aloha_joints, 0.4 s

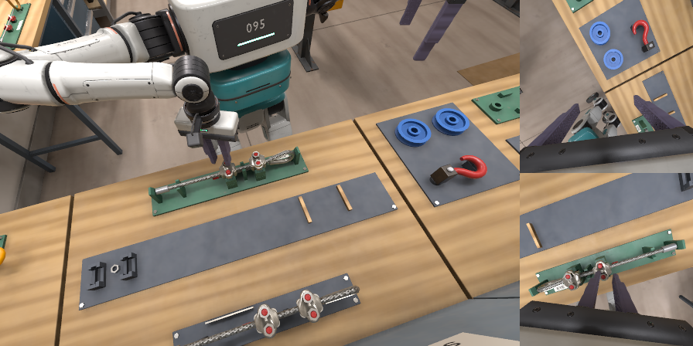R joints 122 53 -111 133 -73 81 110, 319 -194 112, 0 0 -100, -57 -82 0, 28. L joints 144 66 -105 110 -56 115 -70, 326 327 300, 0 0 -100, 88 -47 0, 128. Torso joints 342. Base. Camera 683 -216 646, -46 16 -87, 42 91 -5
[2.518, 1.159, -1.834, 1.924, -0.982, 2.002, -1.215, 1.00, 2.129, 0.924, -1.940, 2.327, -1.273, 1.414, 1.923, 0.22, 0.342, 0.000, 0.000, 0.000]

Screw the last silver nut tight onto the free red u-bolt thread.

[2.517, 1.161, -1.834, 1.925, -0.983, 2.001, -1.216, 1.00, 2.131, 1.229, -1.969, 2.179, -1.344, 1.573, 0.925, 0.22, 0.343, 0.000, 0.000, 0.000]
